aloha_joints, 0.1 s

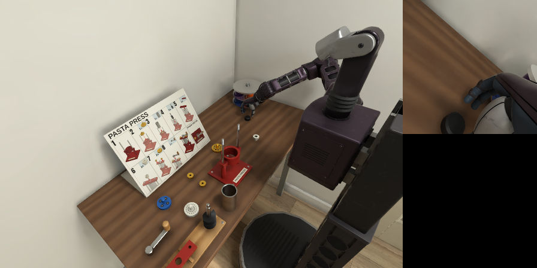R joints 100 63 -121 117 45 -52 75, 496 -245 43, 0 0 -100, 100 -3 0, 45, tips 13 11 104, 20 68 105, 5 68 105, -8 34 55, -18 33 50. Torso joints 598. Base. Camera -47 574 739, 58 -49 -65, -70 -71 -8
[1.746, 1.108, -2.119, 2.034, 0.779, -0.905, 1.314, 0.56, 0.013, 0.011, 0.104, 0.020, 0.068, 0.105, 0.005, 0.068, 0.105, -0.008, 0.034, 0.055, -0.018, 0.033, 0.050, 0.598, 0.000, 0.000, 0.000]

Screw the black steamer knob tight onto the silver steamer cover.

[1.695, 1.089, -2.146, 2.002, 0.705, -0.855, 1.363, 0.53, 0.013, 0.014, 0.104, 0.020, 0.065, 0.105, 0.005, 0.065, 0.105, -0.008, 0.034, 0.055, -0.018, 0.033, 0.050, 0.599, 0.000, 0.000, 0.000]
